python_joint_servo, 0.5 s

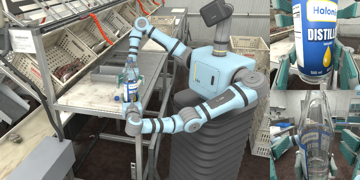R joints -38 137 124 -96 -62 11, 426 -136 257, 48 87 6, 88 -48 0, 105. L joints 58 -17 43 84 -102 102, 427 -139 188, -43 -90 1, -90 43 -1, 64. Torso joints 490. Camera 838 664 708, -42 -77 -48, -87 49 -3
right.servo_j([-0.671, 2.398, 2.157, -1.677, -1.083, 0.192])
right.gripper.move(0.105)
left.servo_j([1.010, -0.298, 0.756, 1.466, -1.785, 1.775])
left.gripper.move(0.064)
torso.move(0.490)

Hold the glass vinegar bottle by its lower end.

right.servo_j([-0.562, 2.139, 2.166, -1.918, -0.889, 0.319])
left.servo_j([1.005, -0.301, 0.772, 1.466, -1.785, 1.785])
left.gripper.move(0.054)
